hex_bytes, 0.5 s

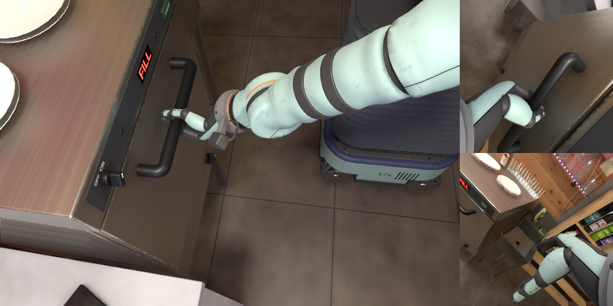R 44 212 694, 0 100 0, -99 0 17, 81, tips 13 -10 103, 18 89 104, 3 90 105. L -168 471 314, -93 -10 34, 11 -99 -1, 0, tips 13 -36 102, 17 -44 103, 3 -44 103. Camera 1340, -11 89 44, 99 12 0

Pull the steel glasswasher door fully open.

7FF8048018008008000008008008008008008008008008007D07E97007937FE7FDFFF7F489A84980779F8338007D4827
